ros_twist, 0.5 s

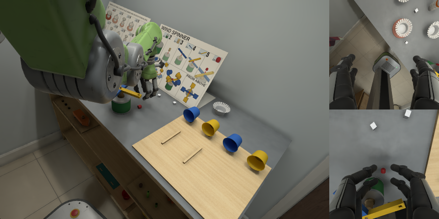R 541 27 76, -3 -2 -100, -24 -97 2, 29, tips 18 -22 146, 18 22 147, -18 23 147, -18 -23 146. L 374 395 233, 0 0 -100, 64 -77 0, 126, tips 18 74 147, 18 -74 147, -18 -74 147, -18 74 147. Base. Camera -10 -399 568, 67 38 -63, 57 -81 12

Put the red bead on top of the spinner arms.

right_twist: {linear: {x: -0.003, y: 0.002, z: -0.039}, angular: {x: 0.00, y: 0.00, z: 0.00}}
right_gripper: {position: 0.029}
right_thumb: {thumb_x: 0.000, thumb_y: 0.000, thumb_z: 0.000}
right_index: {index_x: 0.000, index_y: 0.000, index_z: 0.000}
right_middle: {middle_x: 0.000, middle_y: 0.000, middle_z: 0.000}
right_ring: {ring_x: 0.000, ring_y: 0.000, ring_z: 0.000}
left_twist: {linear: {x: 0.000, y: 0.000, z: 0.000}, angular: {x: 0.00, y: 0.00, z: 0.00}}
left_gripper: {position: 0.126}
left_thumb: {thumb_x: 0.000, thumb_y: 0.000, thumb_z: 0.000}
left_index: {index_x: 0.000, index_y: 0.000, index_z: 0.000}
left_middle: {middle_x: 0.000, middle_y: 0.000, middle_z: 0.000}
left_ring: {ring_x: 0.000, ring_y: 0.000, ring_z: 0.000}
cmd_vel: {linear: {x: 0.000, y: 0.000}, angular: {z: 0.000}}
